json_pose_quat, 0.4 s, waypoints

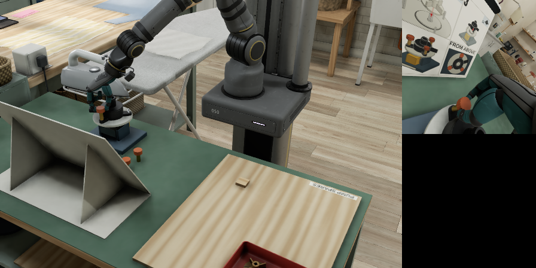R 464 -280 134, 0 2 -100, 61 -79 -2, 10, tips 12 24 104, 12 56 105, 6 38 53. Base. Camera 1377 570 811, -74 -41 -53, -49 87 1
{"arm": {"position": [0.464, -0.280, 0.134], "rotation": [0.010, -0.946, -0.324, -0.002], "gripper": 0.010, "thumb": [0.012, 0.024, 0.104], "index": [0.012, 0.056, 0.105], "middle": [0.006, 0.038, 0.053]}, "base": [0.000, 0.000, 0.000]}

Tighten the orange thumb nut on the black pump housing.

{"arm": {"position": [0.466, -0.279, 0.136], "rotation": [0.001, -0.992, 0.128, 0.001], "gripper": 0.000, "thumb": [0.014, 0.037, 0.100], "index": [0.015, 0.043, 0.101]}}
